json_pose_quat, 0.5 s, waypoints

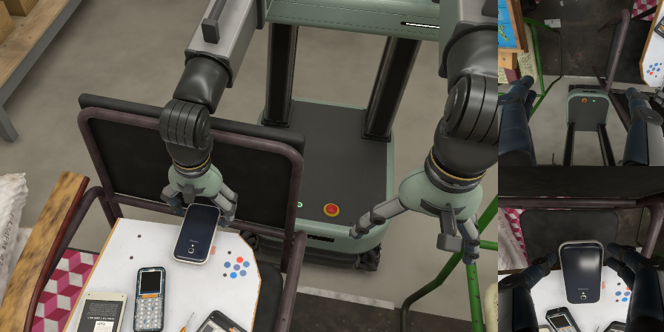R 570 -227 16, -3 2 -100, 0 100 2, 72, tips 0 -45 145, 12 44 146, -12 44 146. L 662 107 187, 0 0 -100, 0 -100 0, 126, tips 0 75 145, 12 -74 147, -12 -74 147. Camera 1014 -54 739, -61 -12 -78, -19 98 0
{"right": {"position": [0.570, -0.227, 0.016], "rotation": [0.016, 0.003, -1.000, -0.008], "gripper": 0.072, "thumb": [0.000, -0.045, 0.145], "index": [0.012, 0.044, 0.146], "middle": [-0.012, 0.044, 0.146]}, "left": {"position": [0.662, 0.107, 0.187], "rotation": [0.000, -1.000, 0.000, 0.001], "gripper": 0.126, "thumb": [0.000, 0.075, 0.145], "index": [0.012, -0.074, 0.147], "middle": [-0.012, -0.074, 0.147]}}

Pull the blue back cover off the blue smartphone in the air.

{"right": {"position": [0.574, -0.227, 0.010], "rotation": [0.038, 0.002, -0.999, -0.008], "thumb": [0.000, -0.045, 0.146], "middle": [-0.012, 0.045, 0.146]}, "left": {"position": [0.661, 0.107, 0.188], "rotation": [0.000, -1.000, 0.000, 0.000]}}
